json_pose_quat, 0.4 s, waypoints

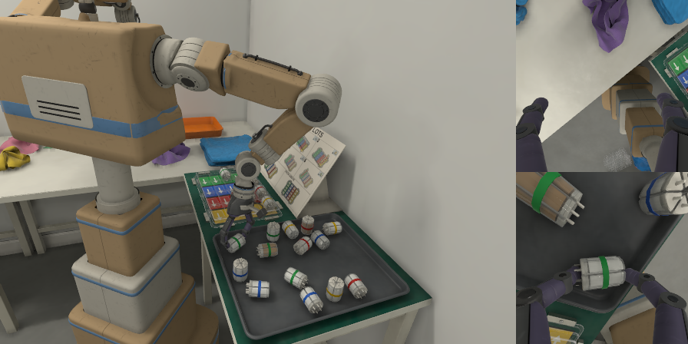R 32 -386 40, -15 7 -99, -91 39 17, 48, tips 0 -32 145, 0 32 146. L 413 229 373, 0 0 -100, 0 -100 0, 126, tips 0 75 146, 0 -74 147. Base. Camera -632 -662 634, 85 28 -45, 34 -94 5
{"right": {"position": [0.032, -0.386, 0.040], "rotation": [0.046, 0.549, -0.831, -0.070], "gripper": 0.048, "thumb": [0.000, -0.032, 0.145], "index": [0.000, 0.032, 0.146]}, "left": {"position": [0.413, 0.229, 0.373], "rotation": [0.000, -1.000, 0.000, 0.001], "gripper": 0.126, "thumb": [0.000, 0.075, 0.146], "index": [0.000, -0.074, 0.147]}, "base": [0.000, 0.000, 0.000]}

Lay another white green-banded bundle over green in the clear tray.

{"right": {"position": [0.070, -0.368, 0.087], "rotation": [0.036, 0.469, -0.880, -0.068], "gripper": 0.033, "thumb": [0.000, -0.022, 0.143], "index": [0.000, 0.017, 0.143]}, "left": {"rotation": [0.000, -1.000, 0.000, 0.000]}}
